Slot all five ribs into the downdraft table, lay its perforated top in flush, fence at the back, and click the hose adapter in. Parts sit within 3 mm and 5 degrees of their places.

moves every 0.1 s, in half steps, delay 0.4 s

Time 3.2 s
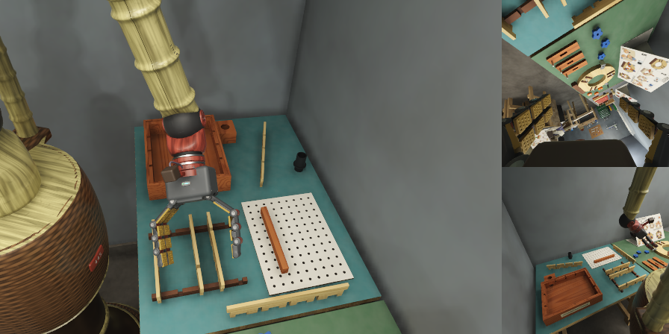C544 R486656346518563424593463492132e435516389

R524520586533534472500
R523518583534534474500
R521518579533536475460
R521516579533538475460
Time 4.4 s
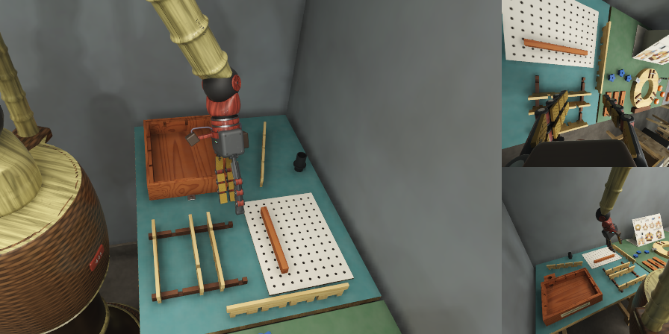C544 R500669398514590460527457414064e436520401

R519512569530546491500
R519514569531548494500
R519514569531548494500
R519514569529546495500
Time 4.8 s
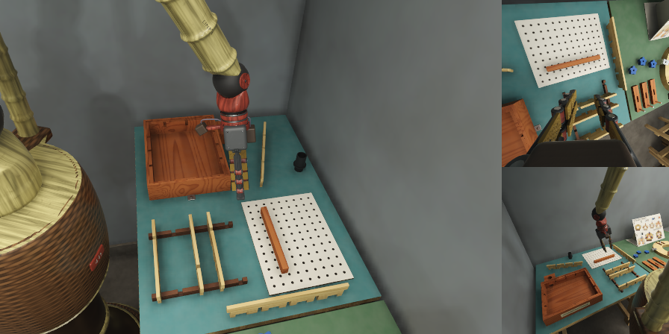C544 R504673414512596476490477403029e438522403

R519514569530546498500
R519512569530548501500
R519514569529548503500
R520512570529548503500
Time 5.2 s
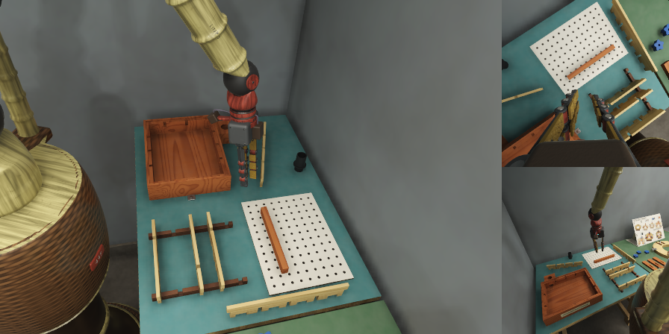C544 R508677429510599492458497409029e442525405

R519514572529548505500
R520514575529548508500
R523514577528548510500
R521516579528548510500
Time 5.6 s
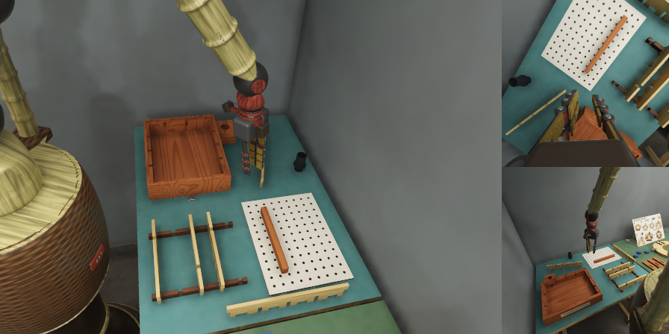C544 R512680442508600506433509426029e446530408

R522518582528546513500
R522520582527546514500
R524522581526544516500
R521524579525540517500
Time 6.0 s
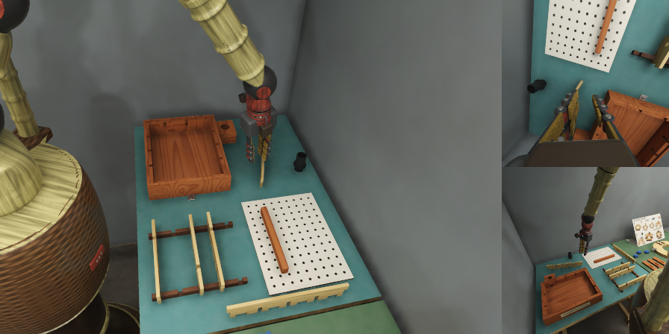C544 R517683459505598521412515455029e451536412

R518528571522534515500
R516530559518530512500
R512530543515524510500
R506528528512518507500
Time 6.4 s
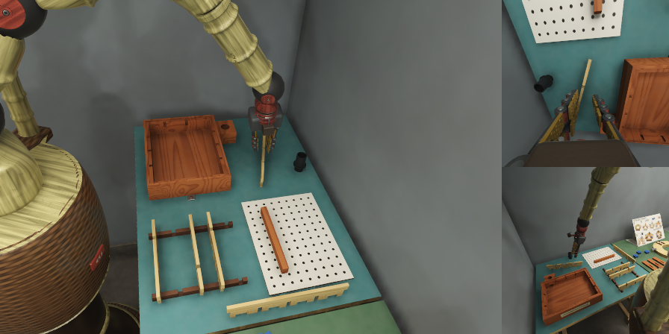C544 R521689476503593536401508486029e457546417

R503522513507510503500
R500514503
R498506499
hold
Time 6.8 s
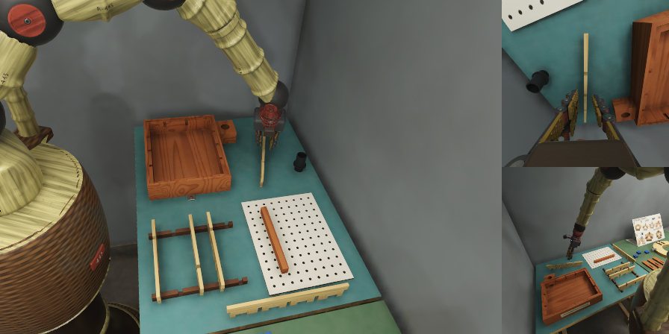C544 R524696487502590544400500503029e461555421

hold
hold
hold
hold
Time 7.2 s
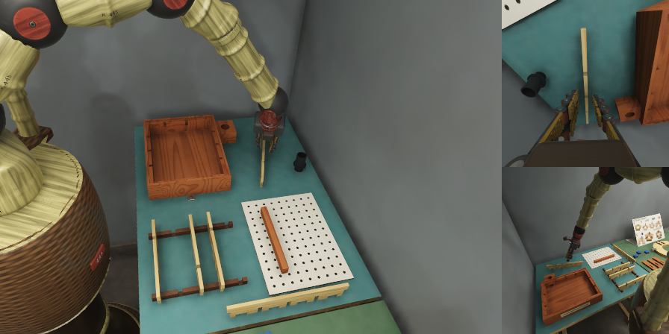C544 R524698487502589545400500505029e462557421

R497494495
R497492495
R495492496
hold
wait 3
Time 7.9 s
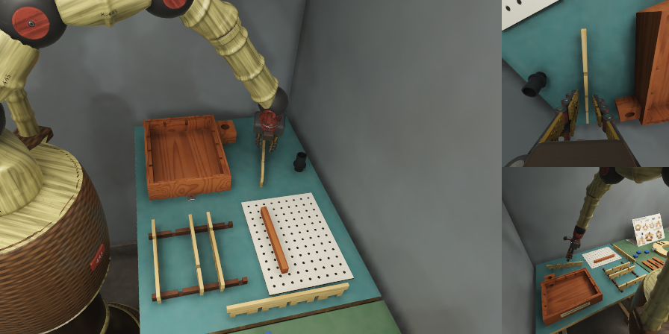C544 R524698487502589545400500505029e461557421

hold
R496524502502500501500
R496548505
R493560505500500503500
R497544503500500500486
R496532499
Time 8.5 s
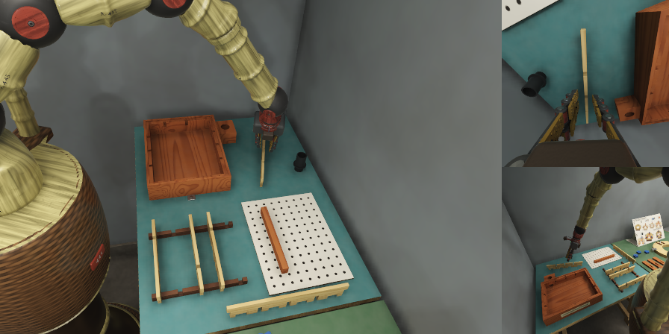C544 R524699487502589545400500505029e462558421

R495520496
R497508497
hold
R498496499
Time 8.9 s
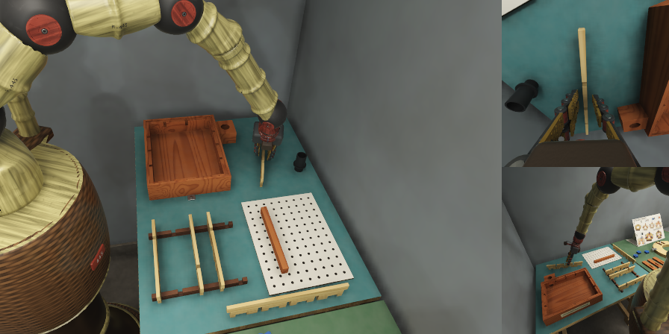C544 R524711488501589545400499505028e465566423

R497496497500500500484
hold
hold
hold
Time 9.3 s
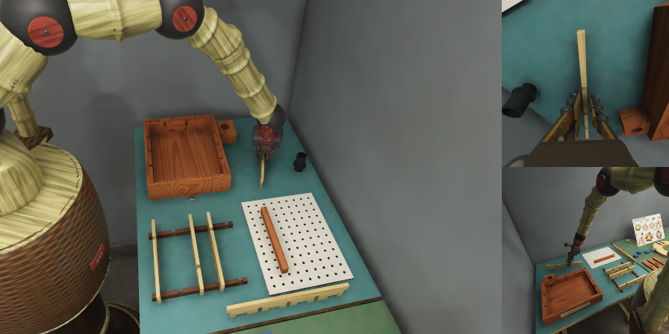C544 R524711488501589545400499505015e465568423

hold
hold
hold
hold
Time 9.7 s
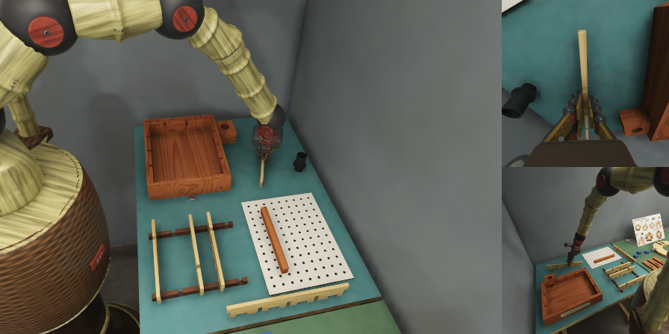C544 R524712488501589545400499505008e465568423

R496480499
R496462499
R498438499
R494424498500500500500
